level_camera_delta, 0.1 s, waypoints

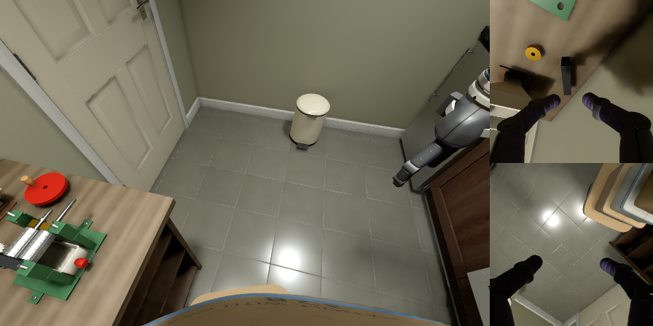R 301 319 221, 0 100 0, -89 0 -46, 69, tips 0 -43 146, 0 42 147. L -788 468 153, -12 90 42, -96 0 -28, 26, tips 0 21 146, 0 -21 147. Base. Camera 576, 0 80 60, 100 0 0

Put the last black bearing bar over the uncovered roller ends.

R500500500500500500501t500500501i500500500 L503552515500500500499t500500500i500501500 B500500499
